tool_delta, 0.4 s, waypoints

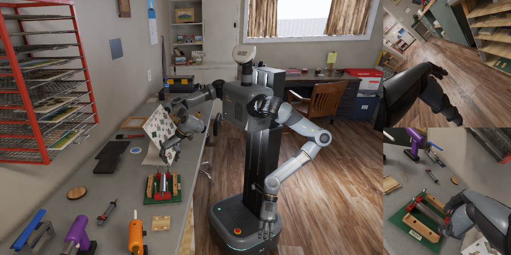R -130 648 1055, 1 100 1, -99 1 -13, 34, tips 17 21 124, 26 71 125, 6 72 125, -15 72 121. L 317 935 867, 0 100 1, 33 0 94, 96, tips 17 13 122, 29 -106 123, 6 -107 125, -18 -107 121. Base. Camera 1568, -2 41 91, 100 4 0

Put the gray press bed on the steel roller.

R402523392504504495501t500500500i500500501m500500500r500500500 L500500500 B500500500
